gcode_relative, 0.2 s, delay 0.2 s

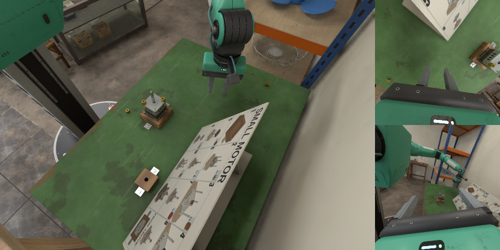R 323 -309 329, 15 99 -7, 90 -10 42, 110. L 655 217 135, -4 -2 -100, -90 -44 4, 34. Base. Camera 795 -177 617, -27 42 -87, 84 54 0

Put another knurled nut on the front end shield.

T2 G91 G1 X23.6 Y40.7 Z-11.4 A0.2 B0.0 C20.2 S34.2
